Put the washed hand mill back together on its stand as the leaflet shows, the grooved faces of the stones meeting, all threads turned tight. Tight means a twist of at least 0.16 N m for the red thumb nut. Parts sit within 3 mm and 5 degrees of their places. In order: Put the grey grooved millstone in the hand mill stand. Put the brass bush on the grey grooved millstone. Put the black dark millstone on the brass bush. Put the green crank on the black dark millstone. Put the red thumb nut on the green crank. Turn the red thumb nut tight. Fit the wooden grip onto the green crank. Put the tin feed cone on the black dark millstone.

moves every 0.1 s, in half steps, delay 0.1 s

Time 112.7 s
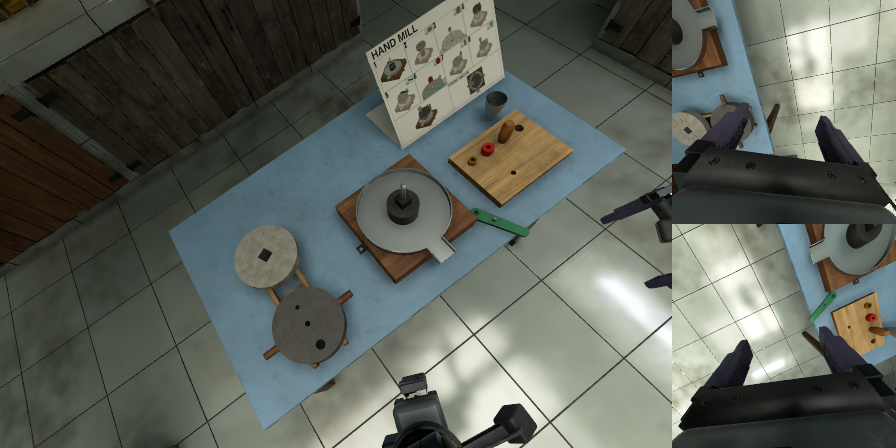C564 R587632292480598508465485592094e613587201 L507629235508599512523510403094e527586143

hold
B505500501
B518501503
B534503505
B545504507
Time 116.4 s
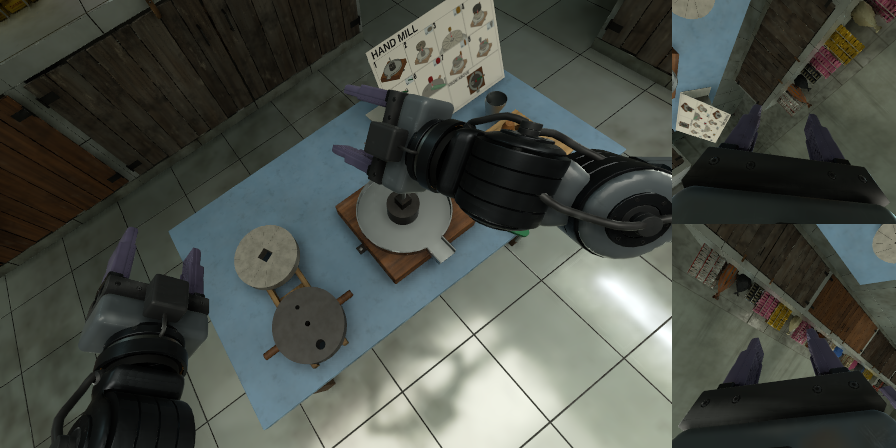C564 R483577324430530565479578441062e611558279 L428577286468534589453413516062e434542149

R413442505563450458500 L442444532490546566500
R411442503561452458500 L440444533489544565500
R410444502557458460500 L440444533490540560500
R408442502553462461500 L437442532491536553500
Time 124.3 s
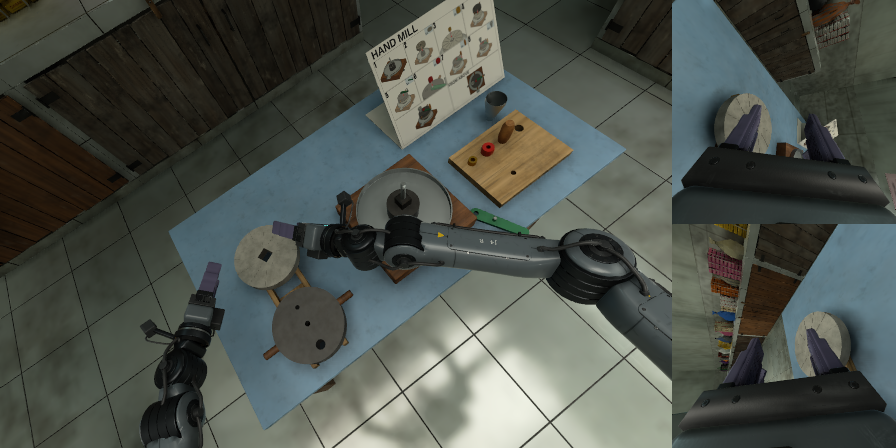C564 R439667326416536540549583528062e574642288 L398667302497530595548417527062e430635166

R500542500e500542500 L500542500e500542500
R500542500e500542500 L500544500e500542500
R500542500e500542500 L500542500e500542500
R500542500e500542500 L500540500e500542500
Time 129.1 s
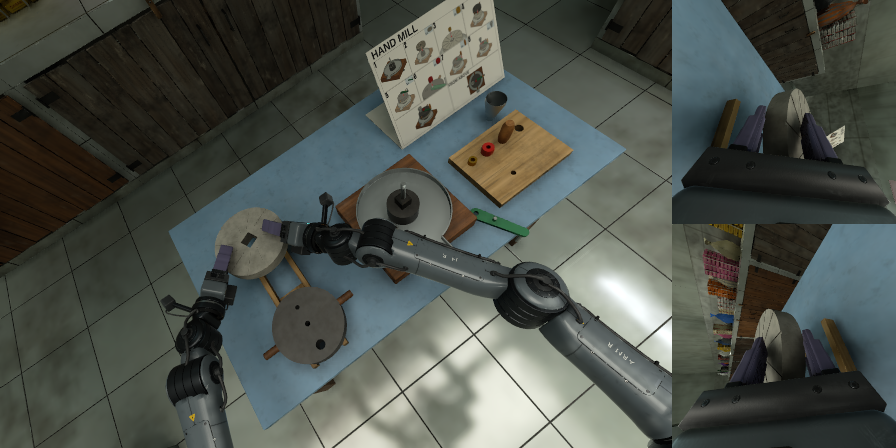C564 R429670333416536542549583526051e559654283 L400670316497531595547416529050e436649182

R562404514504506499500 L569404533502512506500
R583428519504508499500 L589426540503516507500
R596450520504510499500e584488542 L601448542505518507500
R601470520504510499500 L607470541505518507500
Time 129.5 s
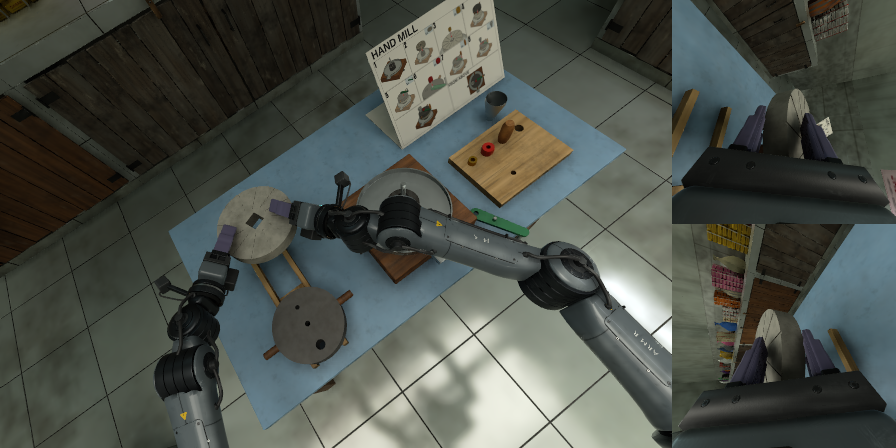C564 R445654336420535548550583523050e575651292 L414654322504530595549416525050e438643186

R603480521504512499500 L610480542503518507500
R603488521504512499500 L610486542503518507500
R602486524504512499500 L610486544505518507500e523490532
R602488524503512497500 L610486544505518507500
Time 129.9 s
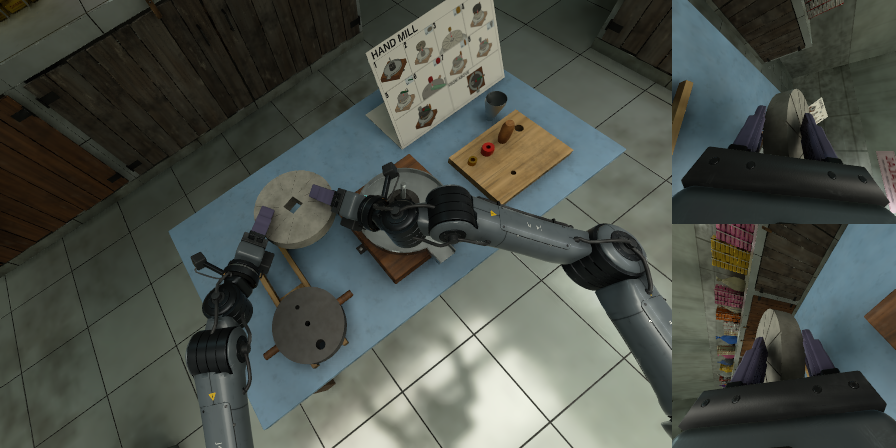C564 R469652341425534557552583518050e595654298 L437653330514529595551416518050e442643191

R602486524504512499500 L612486543503518507500
R602488524504512499500 L611488542503518507500
R602488524503514497500 L611488542505518507500
R602488524503514497500e576490495 L612488543505518507500
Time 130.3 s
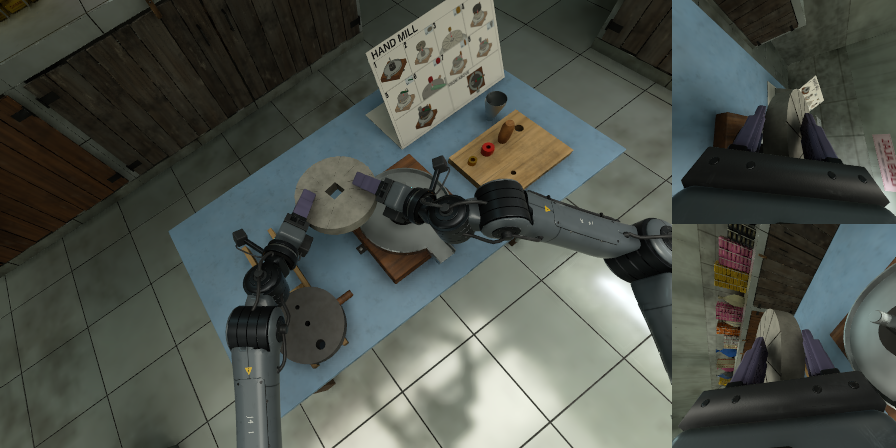C564 R493652346431533564553584514050e614656299 L460653338524528593553416512050e450643200

R602488524504514499500e580486490 L612488543503518507500
R602490524504514499500e579492488 L611488542503518507500
R595494522503512497500 L606494537505516507500
R569512516503508497500 L580512528505514507500
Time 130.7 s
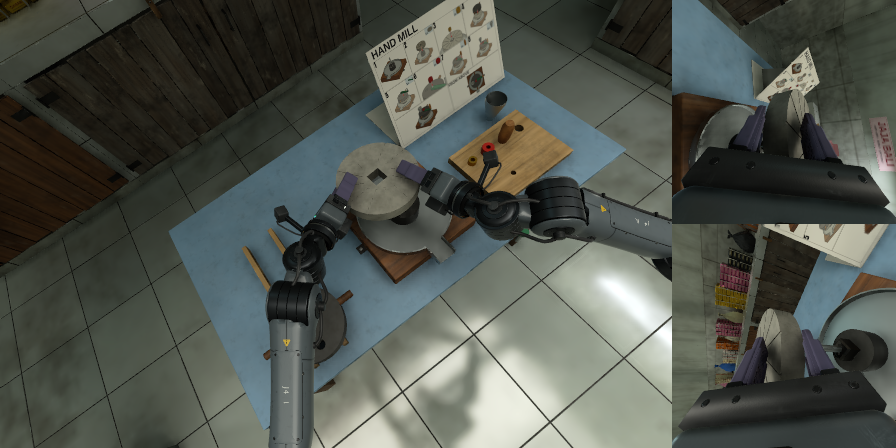C564 R516652350438532572554584509049e633655295 L482653347534527590554416505050e461643209

R539532510501506497500 L551532519
R510544504 L523544508503506507500
R497548503 L510546503
R494548502 L507548501
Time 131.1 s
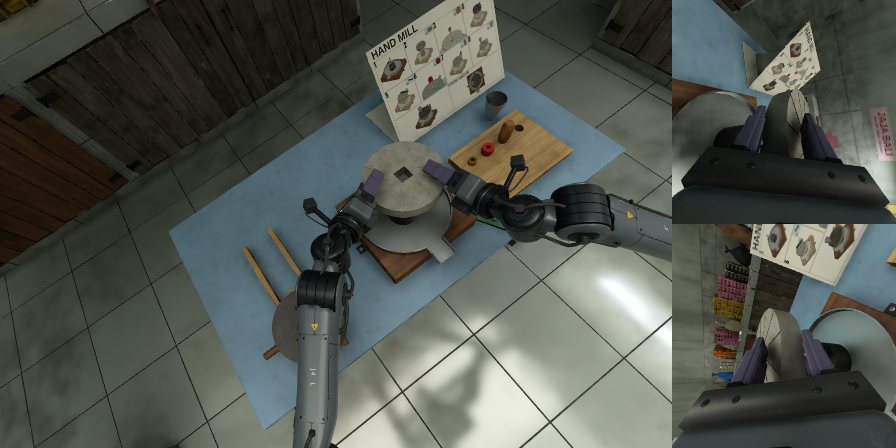C564 R524662352441532574554584507049e640659292 L490662349537527589554416502050e464649212

R497548503 L510548503
R497542503 L510542503
R495532504 L508532503
R495514504 L506512504
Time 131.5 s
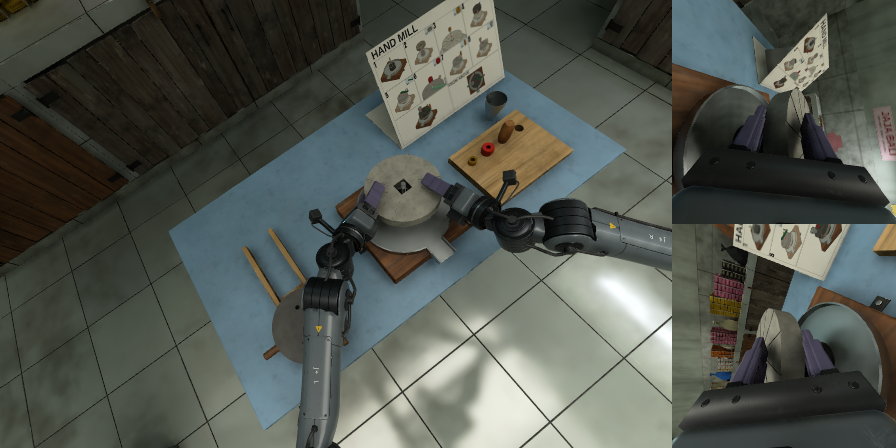C564 R524674352441532574554584507049e642663291 L491674349537527589554416503050e463655211

L506496504
hold
hold
L508488503
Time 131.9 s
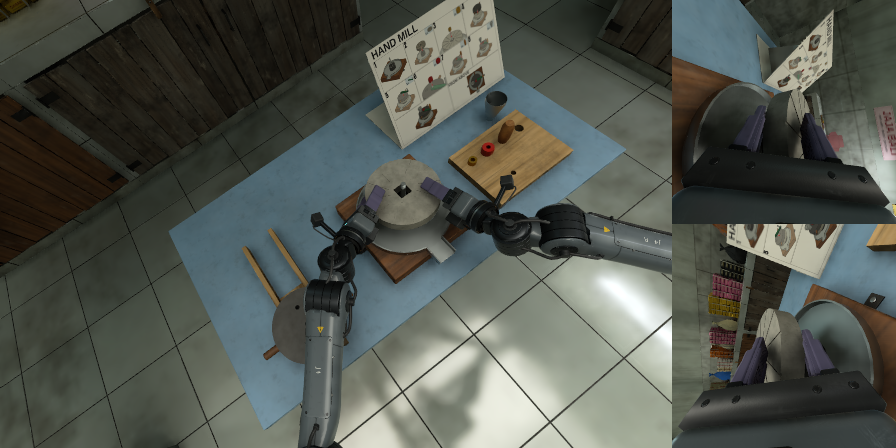C564 R524676352441532574554584507049e643663291 L491676349538527589554416502050e463655211

hold
hold
hold
R496498506502500499500 L509494505
R496506506 L509502505504502509500
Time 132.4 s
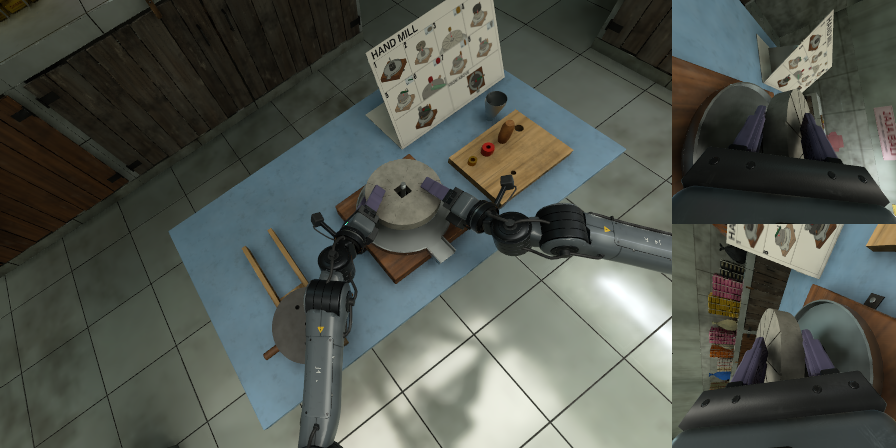C564 R524676352441532574554584507049e643663291 L491676350537527589555416502050e464656212

R498510505502500499500 L509508505
R495510504 L508508503
R495512504 L506510504
R495514504 L506512504
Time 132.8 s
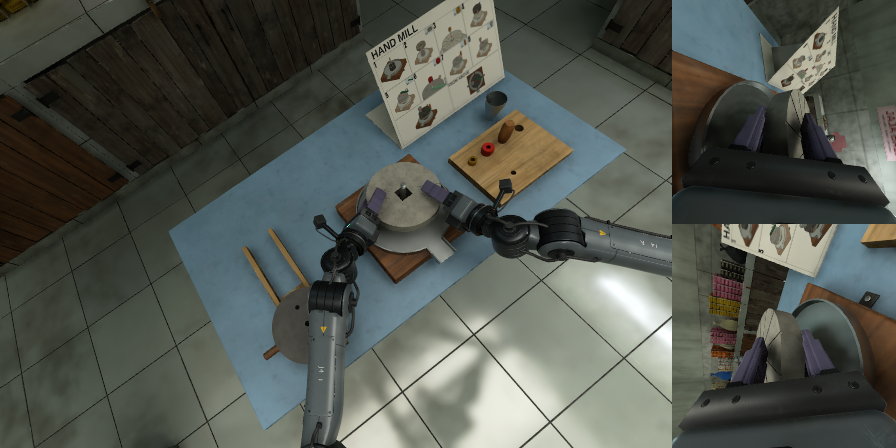C564 R525681352440531574553584508049e644665290 L491681350537527589555417503050e464658212

R495516504 L506516504
R494514502 L506514504
R494504502 L506504504
hold
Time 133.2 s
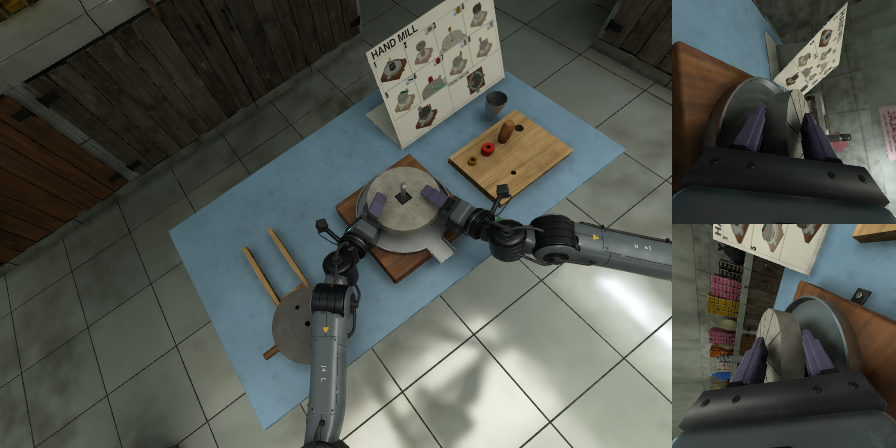C564 R525685352440531574553584508049e644667289 L491685350537527589555417502050e465660212

hold
R493492505501500497511 L506492504503502507510
hold
hold
hold
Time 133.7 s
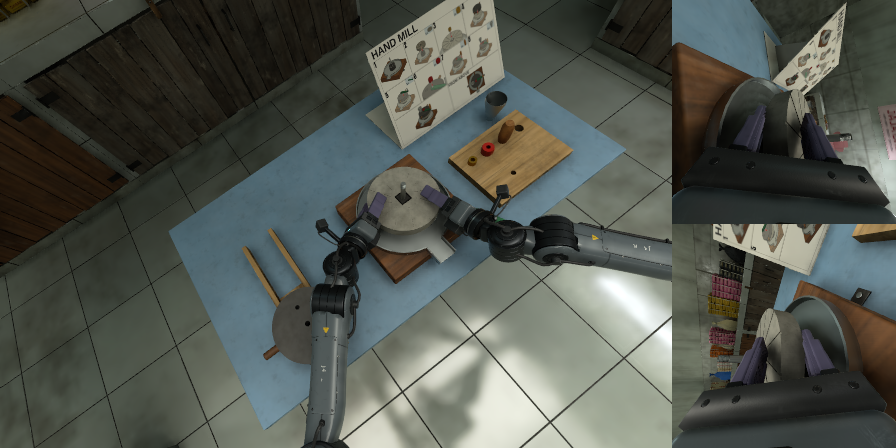C564 R524685352440530574553584508060e644667290 L491685350537527589556417501052e465660212

hold
hold
R507498491500500500480 L496496489500502500485
R519492477 L485490474
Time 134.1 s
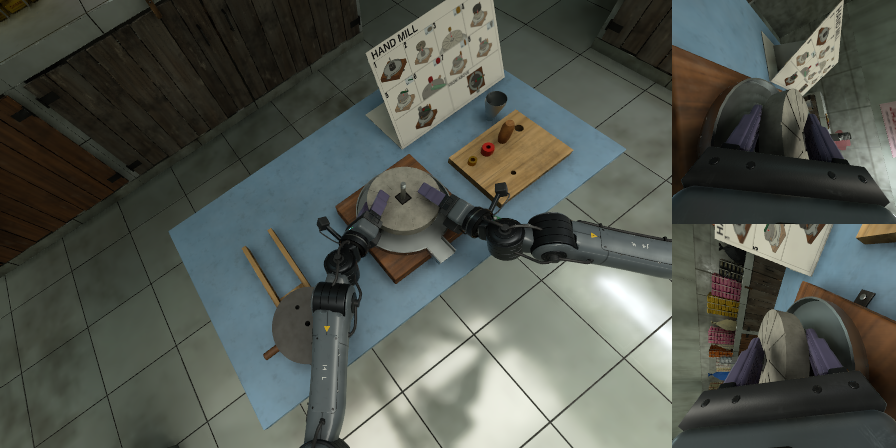C564 R524684353441531574554584508060e644666290 L492684350537527589558418500060e464660211

R539484463499500498500 L472484451500500500500
R558478446500498496500 L460478428
R569480468507492484500 L451476410501502502500
R568488518513484467500 L443488406501504508500e420486414
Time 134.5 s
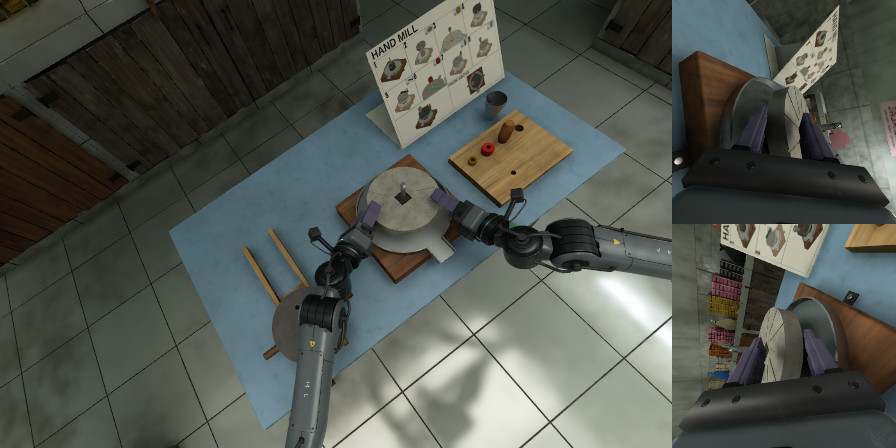C564 R534680344440532574556582510041e655661284 L485681338537527589558419500045e448659198

R559500560517476452500 L441492412503510518500e432474417
R547512580521474444500 L438494415505516535500
R539524581523474444500 L438500415506522547500
R537532576523472444500e484490513 L438504415507526555500
